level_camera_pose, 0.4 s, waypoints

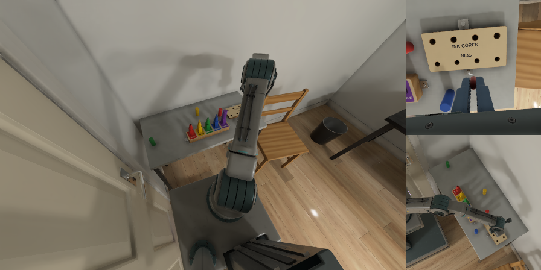R 293 633 735, 0 100 0, 92 0 39, 8. Base. Head -19 55. Camera 775, 0 82 57, 100 0 0
R573658434500600500592500539008 B500500500 E500500

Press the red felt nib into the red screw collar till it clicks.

R552646422500600499592500539000
